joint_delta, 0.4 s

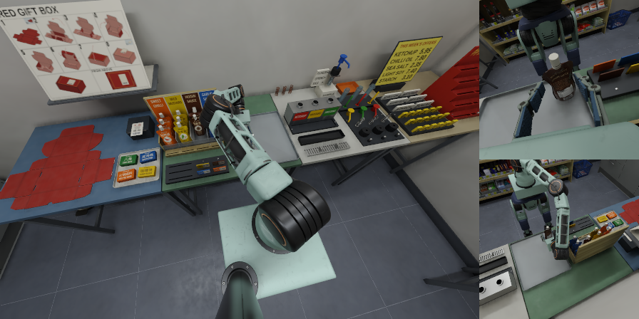R joints -23 90 -55 56 -135 -115 155, 424 6 89, -86 3 -52, 4 100 0, 73. Torso joints 439. Base. Camera -15 121 758, 49 -10 -87, -20 -98 0

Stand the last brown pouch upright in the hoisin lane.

R500501501496501498503514 B500500500
